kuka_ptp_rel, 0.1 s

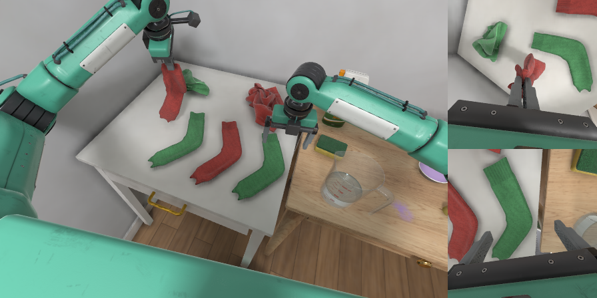R joints 73 27 -77 99 76 -97 69, 572 -80 875, 0 0 -100, 0 -100 0, 110. L joints 71 43 -51 97 60 -105 -38, 679 300 1020, 34 8 -94, -92 -19 -35, 4. Torso joints 586. Base. Head 12 52. Camera 130 17 1369, 60 13 -79, 21 -98 0

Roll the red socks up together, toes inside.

R: PTP_REL {A1 0.12, A2 0.00, A3 0.08, A4 0.02, A5 0.13, A6 -0.12, A7 0.01}
L: PTP_REL {A1 1.86, A2 0.43, A3 -2.22, A4 2.19, A5 1.47, A6 0.10, A7 2.66}
L: GRIP(4.6)
SET_torso({t1 -1.7})
